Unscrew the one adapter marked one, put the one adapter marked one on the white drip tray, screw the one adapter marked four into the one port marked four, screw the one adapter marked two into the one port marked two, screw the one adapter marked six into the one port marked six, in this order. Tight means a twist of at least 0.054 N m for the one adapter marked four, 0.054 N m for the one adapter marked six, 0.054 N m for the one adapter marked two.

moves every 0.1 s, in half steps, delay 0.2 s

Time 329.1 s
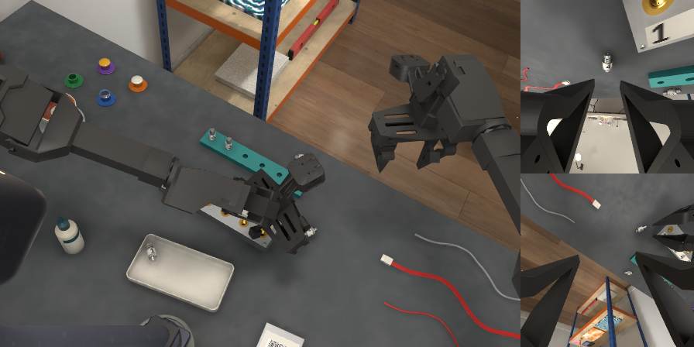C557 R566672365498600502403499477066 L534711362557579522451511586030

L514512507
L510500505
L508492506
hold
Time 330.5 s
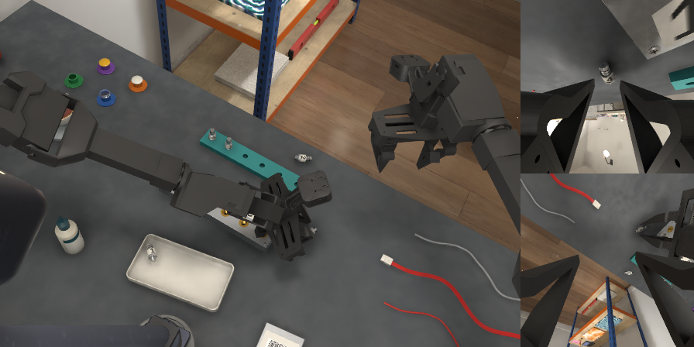C557 R566672365498600502403499477066 L539719363563576516470505595030

hold
hold
hold
L502492504500500498479
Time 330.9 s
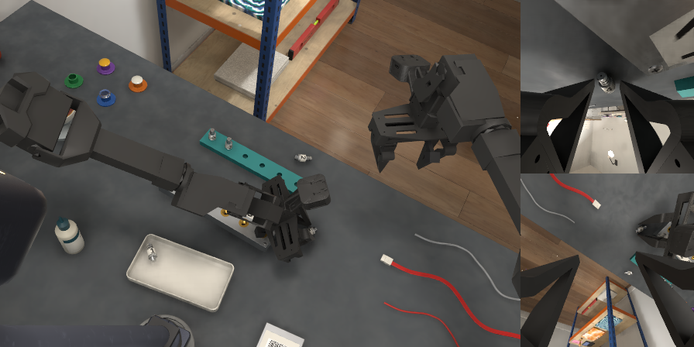C557 R566672365498600502403499477066 L539721363564576514473506596030

hold
hold
hold
hold
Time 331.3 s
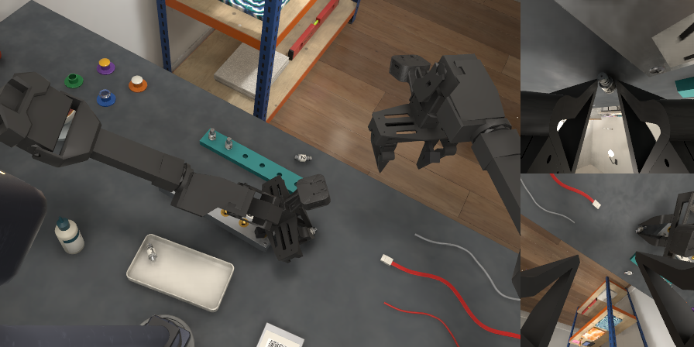C557 R566672365498600502403499477066 L539721363564575514473506596019

hold
L504472504500500496500
L510436503499500490500
L512410503499500488500
L514394501
L514378501499500486500
L516368499
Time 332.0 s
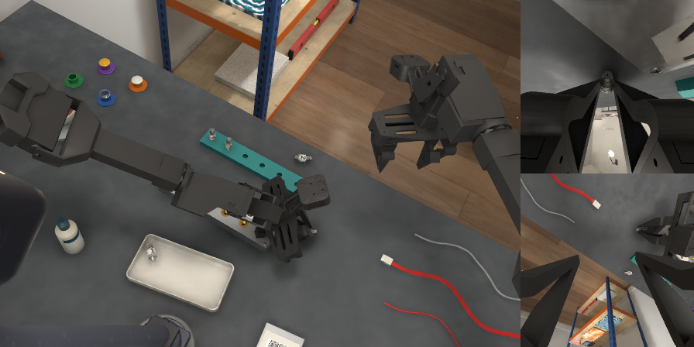C557 R566672365498600502403499477066 L539721363564576513473506596015

L516370497
L516382497
L516396497
hold
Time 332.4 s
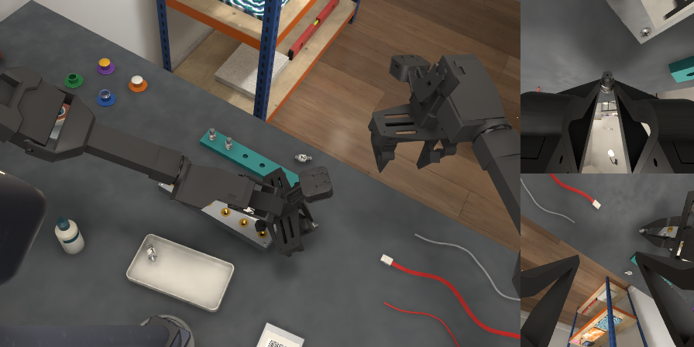C557 R566672365498600502403499477066 L539715363564576513473505596015

hold
hold
L514416497499502486500
L510412497501504488500
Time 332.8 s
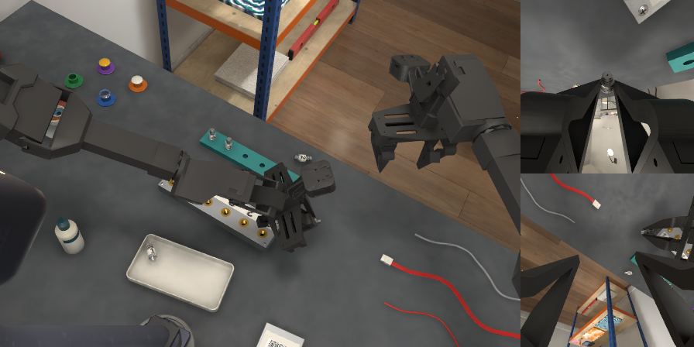C557 R566672365498600502403499477066 L539712363564576513473506596015

L500410500511510491500
L488410503526520494500
L468414508544534499500
L451424511562548506500
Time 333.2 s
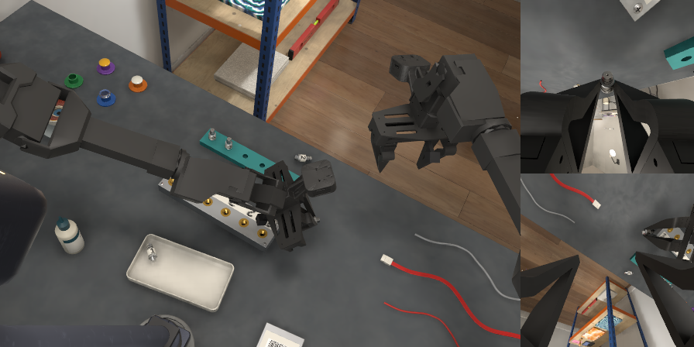C557 R566672365498600502403499477066 L538710363563576514476503597015

L439434516575558511500
L435438518581564515500
L435440516583566517500
L435442516581568519500
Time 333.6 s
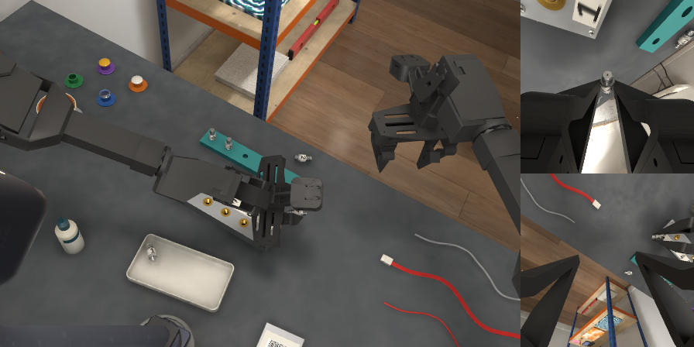C557 R566672365498600502403499477066 L531708366561576523502470595015

L435444512581570519500
L433446512581572521500
L433448514579572521500
L435450514580574523500
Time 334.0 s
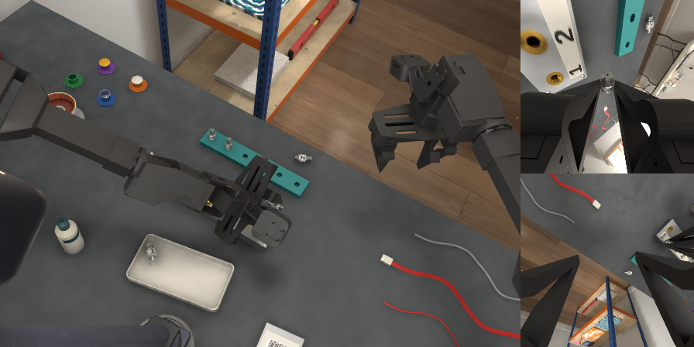C557 R566672365498600502403499477066 L520707369560573533541437566015

L435454514578574525500
L437460512578574525500
L436462510576574525500
L438464510576574525500
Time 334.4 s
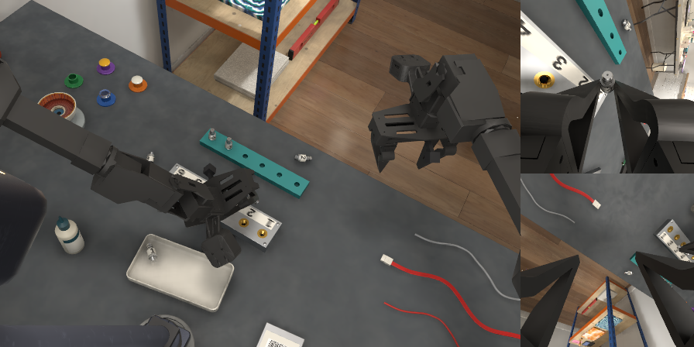C557 R566672365498600502403499477066 L509706372561569539570430513015

L437462512576574527500
L437462512574574528500
L441466512572574528500
L447474511568570526500
